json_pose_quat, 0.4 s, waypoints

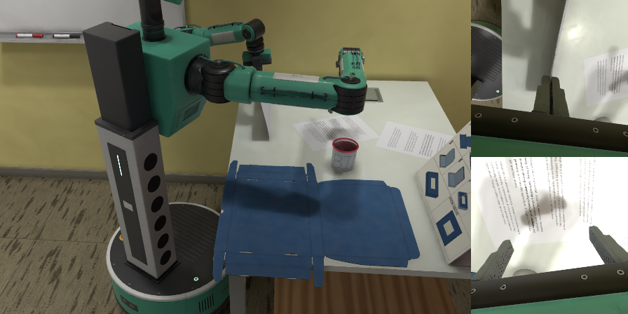R 558 -490 129, 1 0 -100, 84 -55 1, 110. L 456 -161 200, 7 -12 -99, 50 -85 14, 2. Base. Camera -950 -1055 1030, 65 48 -59, 58 -82 -2
{"right": {"position": [0.558, -0.490, 0.129], "rotation": [0.003, 0.880, 0.475, 0.002], "gripper": 0.110}, "left": {"position": [0.456, -0.161, 0.200], "rotation": [0.068, 0.963, 0.261, 0.017], "gripper": 0.002}, "base": [0.000, 0.000, 0.000]}

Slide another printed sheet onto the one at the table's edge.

{"right": {"rotation": [0.002, 0.875, 0.483, 0.002]}, "left": {"position": [0.467, -0.159, 0.245], "rotation": [-0.001, 0.989, 0.146, -0.002], "gripper": 0.000}, "base": [0.000, 0.000, 0.001]}
